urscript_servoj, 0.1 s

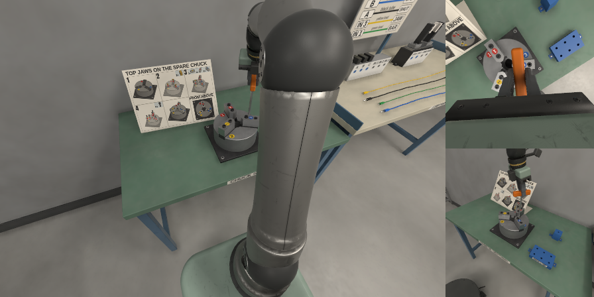R joints 14 16 -8 89 0 58 8, 558 -212 1116, 25 -15 -96, -50 -87 1, 19. Torso joints 479. Camera 4 122 1486, 60 -23 -77, -36 -93 0
servoj([0.2494, 0.2724, -0.1475, 1.5617, -0.0061, 1.0183, 0.1355])
rq_move(212)
set_torso([0.479])

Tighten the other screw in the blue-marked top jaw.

servoj([0.3126, 0.2738, -0.0904, 1.5661, 0.0745, 1.0104, -0.1556])
rq_move(254)
